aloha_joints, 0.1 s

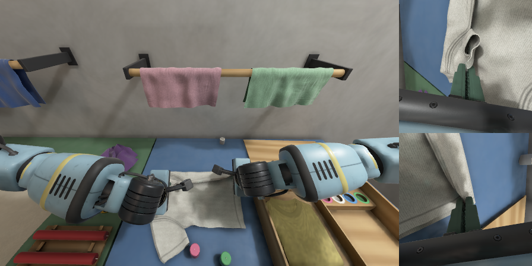R joints 125 35 -115 122 -136 73 12, 521 -135 32, 58 0 -81, 81 -2 58, 3. L joints 121 33 -110 131 42 -83 16, 469 113 44, 60 -1 -80, -80 1 -60, 4. Torso joints 367. Base. Head 0 38. Camera 215 0 481, 79 0 -61, 0 -100 0
[2.117, 0.582, -1.912, 2.294, 0.730, -1.453, 0.277, 0.03, 2.184, 0.607, -1.999, 2.133, -2.372, 1.266, 0.203, 0.03, 0.367, 0.000, 0.000, 0.000, 0.001, 0.661]

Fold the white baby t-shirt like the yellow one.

[2.087, 0.571, -1.934, 2.328, 0.665, -1.489, 0.325, 0.01, 2.170, 0.598, -2.008, 2.157, -2.425, 1.303, 0.247, 0.00, 0.367, 0.000, 0.000, 0.000, 0.001, 0.663]
